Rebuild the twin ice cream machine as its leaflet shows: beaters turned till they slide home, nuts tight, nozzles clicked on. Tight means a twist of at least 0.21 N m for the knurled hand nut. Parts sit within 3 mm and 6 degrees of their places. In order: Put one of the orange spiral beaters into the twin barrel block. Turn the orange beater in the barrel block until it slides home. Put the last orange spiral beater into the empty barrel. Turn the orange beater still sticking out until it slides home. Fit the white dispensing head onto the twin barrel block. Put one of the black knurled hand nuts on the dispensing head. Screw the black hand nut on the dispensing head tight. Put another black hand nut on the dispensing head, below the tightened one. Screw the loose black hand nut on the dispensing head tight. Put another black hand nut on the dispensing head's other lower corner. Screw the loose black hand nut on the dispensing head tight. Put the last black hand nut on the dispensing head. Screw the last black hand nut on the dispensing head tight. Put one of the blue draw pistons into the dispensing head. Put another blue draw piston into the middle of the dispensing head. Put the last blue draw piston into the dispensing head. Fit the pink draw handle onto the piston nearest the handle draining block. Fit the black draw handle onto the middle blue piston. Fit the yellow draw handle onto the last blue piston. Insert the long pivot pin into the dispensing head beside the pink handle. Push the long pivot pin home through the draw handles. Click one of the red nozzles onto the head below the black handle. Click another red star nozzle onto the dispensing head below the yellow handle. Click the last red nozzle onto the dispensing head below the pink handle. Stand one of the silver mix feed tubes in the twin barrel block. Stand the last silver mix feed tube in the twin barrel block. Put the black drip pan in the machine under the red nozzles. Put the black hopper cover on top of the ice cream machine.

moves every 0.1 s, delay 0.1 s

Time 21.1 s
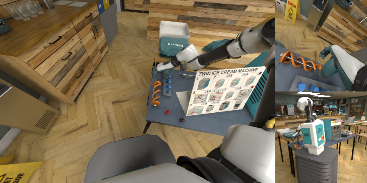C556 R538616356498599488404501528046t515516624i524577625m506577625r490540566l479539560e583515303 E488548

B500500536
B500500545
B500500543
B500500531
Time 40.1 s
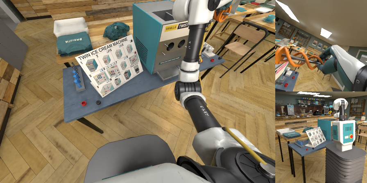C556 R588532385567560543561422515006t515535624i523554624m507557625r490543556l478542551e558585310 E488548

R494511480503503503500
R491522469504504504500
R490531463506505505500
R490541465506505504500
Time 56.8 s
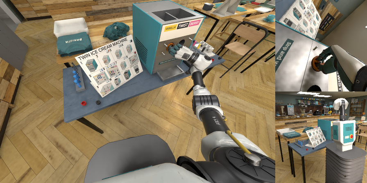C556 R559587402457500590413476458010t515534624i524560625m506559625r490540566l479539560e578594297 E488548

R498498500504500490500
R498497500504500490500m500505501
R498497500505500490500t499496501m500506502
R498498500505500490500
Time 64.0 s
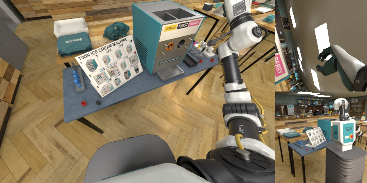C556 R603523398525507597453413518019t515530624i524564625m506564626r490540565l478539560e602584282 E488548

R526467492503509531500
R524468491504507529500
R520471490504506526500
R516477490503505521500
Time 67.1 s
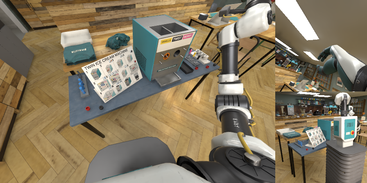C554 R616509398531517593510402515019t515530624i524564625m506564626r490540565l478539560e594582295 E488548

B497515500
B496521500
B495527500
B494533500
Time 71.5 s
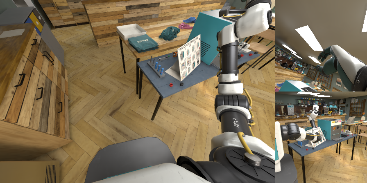C554 R616509399531517594510402515019t515530624i524564625m506564626r490540565l478539560e594582296 E488548

B528505497
B531506496
B533506496
B535507496
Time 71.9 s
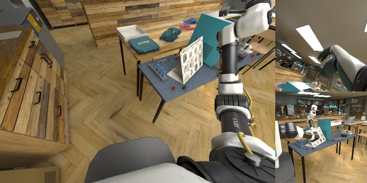C554 R616509399531517594510402515019t515530624i524564625m506564626r490540565l478539560e594582297 E488548

B537507496
B540508496
B541508495
B543508495
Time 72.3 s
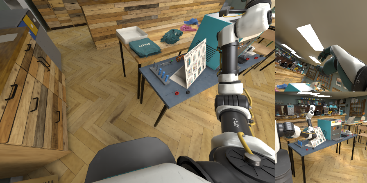C554 R616509399531517593510402515019t515530624i524564625m506564626r490540565l478539560e594582297 E488548

B545508495
B547509495
B548509495
B549509495
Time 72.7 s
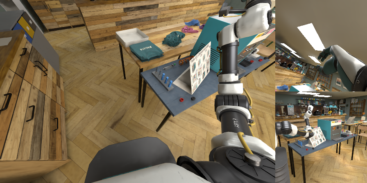C554 R616509399531517593510402515019t515530624i524564625m506564626r490540565l478539560e594582297 E488548

B550509494
B550510494
B552510494
B552510494
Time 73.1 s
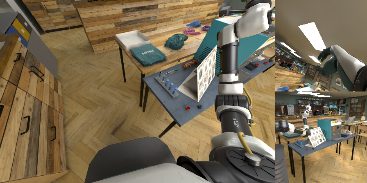C554 R616509399531517593510402515019t515530624i524564625m506564626r490540565l478539560e594582297 E488548

B553510494
B554510494
B554510494
B554511494
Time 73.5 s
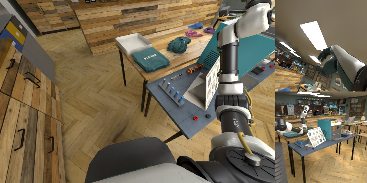C554 R616509399531517593510402515019t515530624i524564625m506564626r490540565l478539560e594582297 E488548

B554511494
B554510494
B554510494
B554510494
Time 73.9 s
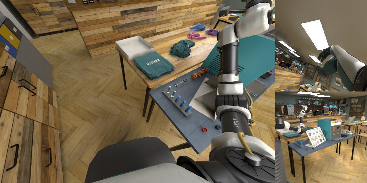C554 R616509398531517594510402515019t515530624i524564625m506564626r490540565l478539560e594582297 E488548

B553510494
B552510494
B551510494
B550509495
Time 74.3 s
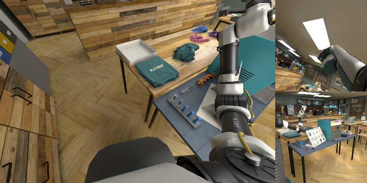C554 R616509398531517593510402515019t515530624i524564625m506564626r490540565l478539560e594582297 E488548

B549509495
B547509495
B546509494
B545509495
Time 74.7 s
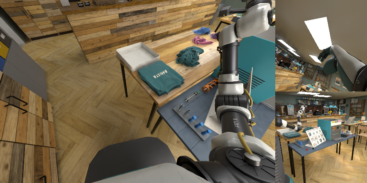C554 R616509398531517593510402515019t515530624i524564625m506564626r490540565l478539560e594582297 E488548

B543508495
B541508495
B539508495
B537507496
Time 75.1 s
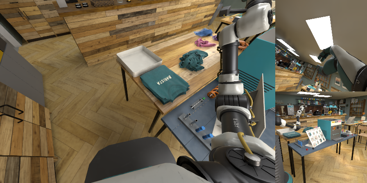C554 R616509398531517593510402515019t515530624i524564625m506564626r490540565l478539560e594582296 E488548

B535506497
B533506497
B531506496
B528506496
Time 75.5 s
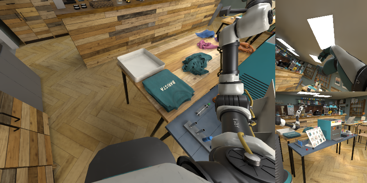C554 R616509398531517593510402515019t515530624i524564625m506564626r490540565l478539560e595582296 E488548

B526505497
B523504498
B520504498
B518504498
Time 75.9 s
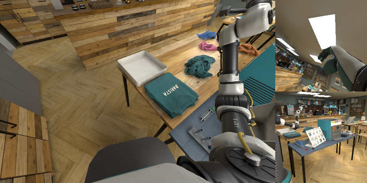C554 R616509398531517593510402515019t515530624i524564625m506564626r490540565l478539560e595582295 E488548

B515503498
B512502499
B509502499
B507501499
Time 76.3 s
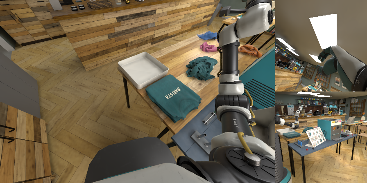C554 R616509398531517593510402515019t515530624i524564625m506564626r490540565l478539560e595582295 E488548

hold
hold
hold
hold
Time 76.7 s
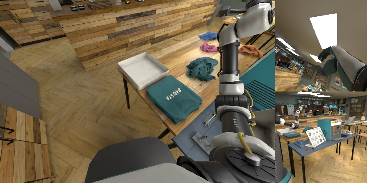C554 R616509398531517593510402515019t515530624i524564625m506564626r490540565l478539560e595582294 E488548

hold
hold
hold
hold
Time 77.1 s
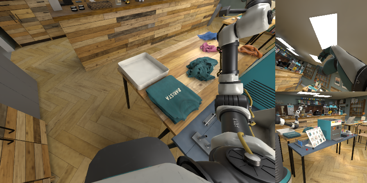C554 R616509399531517593510402515019t515530624i524564625m506564626r490540565l478539560e595582295 E488548

hold
E495500
E474500
E443500
E410501
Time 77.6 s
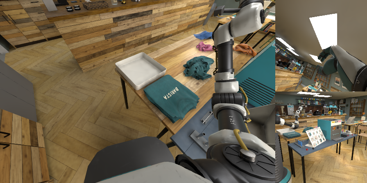C553 R600509408523517596509402516019t515530624i524564625m506564626r490540565l478539560e589582303 E483548

E386501
E378501
E389501
E417501
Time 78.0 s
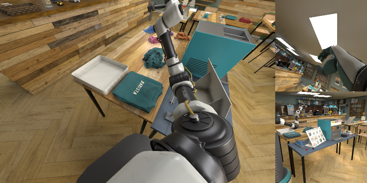C552 R506509435475517595500402518019t515530624i524564625m506564626r490540565l478539560e545582337 E455549

hold
hold
hold
hold
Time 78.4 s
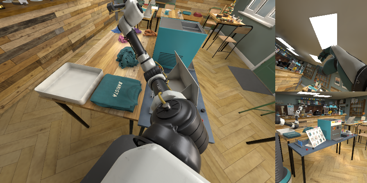C552 R472510434460517590497402518019t515530624i524564625m506564626r490540565l478539560e527583343 E446549

hold
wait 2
R507508497496504503500t500489501i500510501m500510500
R515520495492509507500t500486501i500513501m500513500
R526535494488514512500
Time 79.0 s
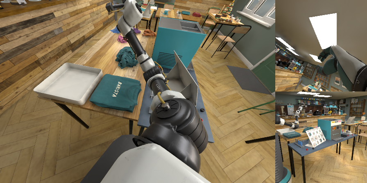C552 R473512433462519591500402521030t515525624i524569626m506569626r490540565l478539560e530584342 E446549

R533544492485518516500
R538550492483521518500
R538550492482521518500
R538551493481521517500
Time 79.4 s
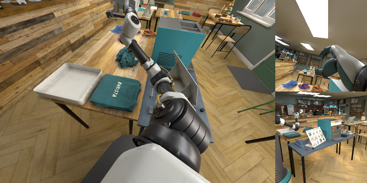C552 R487531431479532593528411537046t515516625i524577626m506577626r490540565l478539560e540588339 E446549

R538551493481521517500
R539552493480522518500
R539552493480522518500
R539551493480522518500
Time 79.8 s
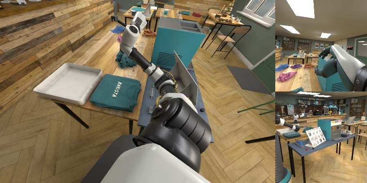C552 R503552429494551586559433545046t515516625i524577626m506577626r490540565l478539560e545590337 E446549

R539552494481521517500
R540552494481521517500
R541551494480521517500
R541550494480521517500
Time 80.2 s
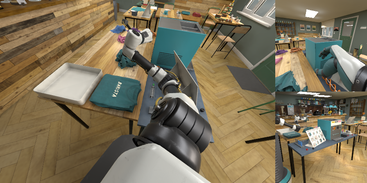C552 R518575427501571570584461538046t515516625i524577626m506577626r490540565l478539560e552586336 E446549

R541550494481522517500
R540551494481521518500
R541551494481521518500
R542550494481521518500
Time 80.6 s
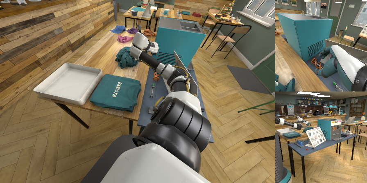C552 R534597424499587549598491517046t515516625i524577626m506577626r490540566l478539560e564572336 E446549

R541550493481521518500
R541550494481521518500
R539548494482519517500
R532542493485516514500
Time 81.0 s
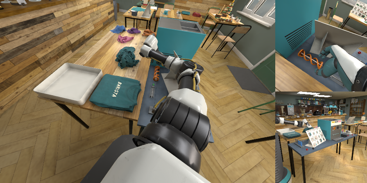C552 R550618422488595528598516487046t515516625i524577626m506577626r490540566l478539560e562573337 E446549

R525532493489512510500
R513517494494507505500
hold
R500499497500500500500
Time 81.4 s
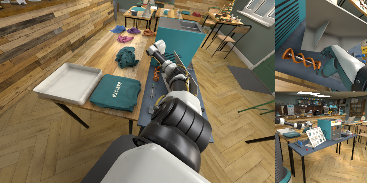C552 R558629420479596517592526470046t515516625i524577626m506577626r490540566l478539560e556579338 E446549

R500498497
R500498497500500500500
hold
hold
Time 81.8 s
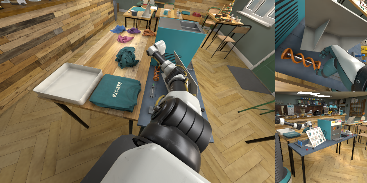C552 R558629421479596517592525470046t515516625i524577626m506577626r490540566l478539560e555579338 E446549

hold
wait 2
R501498496
hold
hold
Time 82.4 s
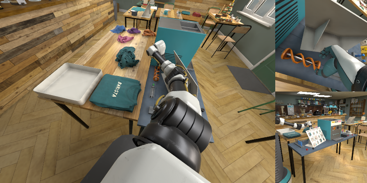C552 R558629420479596517592525470046t515516625i524577626m506577626r490540566l478539560e556578338 E446549

hold
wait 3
R500504498
R500512498
R499523498
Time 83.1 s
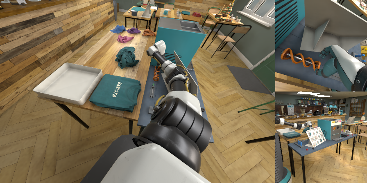C552 R559631421479596517592525470046t515516625i524577626m506577626r490540566l478539560e554580338 E446549

R499527499
R499527499
R499524499
R498519499
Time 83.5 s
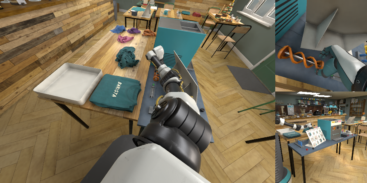C552 R558642421479596516592526470046t515516625i524577626m506577626r490540566l478539560e547586338 E446549

R497516500
R496514500
R496514500
R497511499
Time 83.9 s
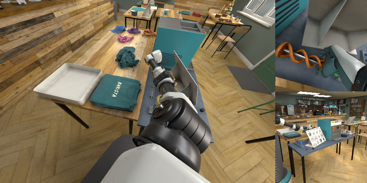C552 R557649422479596516592526470046t515516625i524577626m506577626r490540566l478539560e537587340 E446549

R497507498
hold
hold
Rr500500501
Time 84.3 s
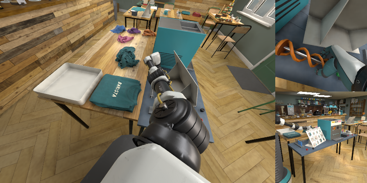C552 R556652423479596517592525470046t515516625i524577626m506577626r490540565l478539560e532585342 E446549

hold
Rr499500501
Rt500507500i500493500m500494500
Rt500506500r500500501
Rt500506500i500493500m500494500
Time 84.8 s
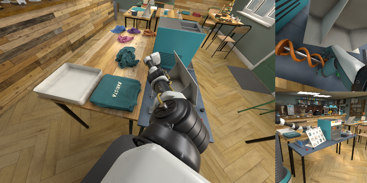C552 R556653423479596517592525470037t515520625i524572626m506573626r490540566l478539560e532585342 E446549

R500498497t500505499i499492499m500494499
Rt500505499i500493499m500494499
Rt500505500i500493500m500494500
Ri500495500m500495500
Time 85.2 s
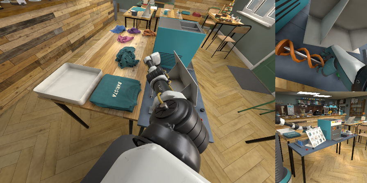C552 R556653423479596517592525470024t515526624i524563625m507567625r490540566l478539560e531584342 E446549

Rt500503500i500495500m500495500
Rt500505500i500494500m500495500
Rt500505500i500495500m500495500
Rt499500500i500499500m500495500
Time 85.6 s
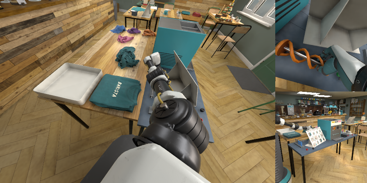C552 R556653423479596517592525470016t515529625i524558626m507561625r490540566l478539560e531584342 E446549

Rt500500499m500495500
Rm500495500
Rm500495500
Rm500495500
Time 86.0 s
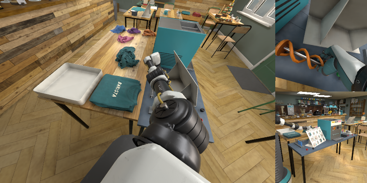C552 R557653423479596517592525470014t515528624i524558626m507554626r490540566l478539560e531584342 E446549

Rt500510498i499494498m499497498r500500499l501500499
Rt501517496i498491497m499495496r500500497l501500497
Rt502524493i498488496m499492495
Rt502523492m499490494r500500497l501500497
